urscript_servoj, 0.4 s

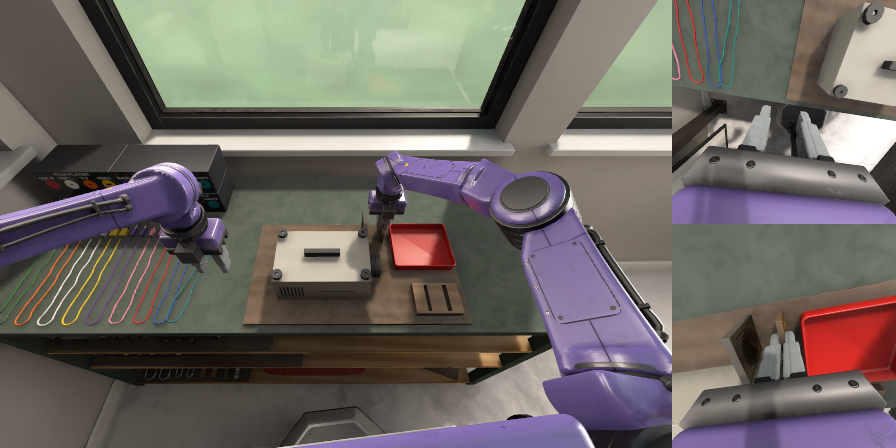R joints 93 16 47 53 102 70 13, 633 -196 65, 0 0 -100, -9 -100 0, 7. L joints 109 57 68 117 -54 -96 -100, 446 212 219, 0 0 -100, -11 -99 0, 38. Torso joints 818. Base. Head -6 52. Camera 126 -7 727, 62 -6 -78, -10 -100 0
servoj([1.6232, 0.2860, 0.8240, 0.9191, 1.7722, 1.2250, 0.2218]) # right
rq_move(236) # right
servoj([1.9038, 0.9989, 1.1863, 2.0427, -0.9429, -1.6772, -1.7463]) # left
rq_move(153) # left
set_torso([0.818])
set_base([0.000, 0.000, 0.0000])
set_head([-0.0999, 0.8996])

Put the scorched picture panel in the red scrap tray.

servoj([1.6952, 0.5100, 0.9208, 1.1164, 1.8518, 1.1713, 0.1454]) # right
rq_move(243) # right
servoj([1.9038, 0.9968, 1.1865, 2.0415, -0.9422, -1.6775, -1.7455]) # left
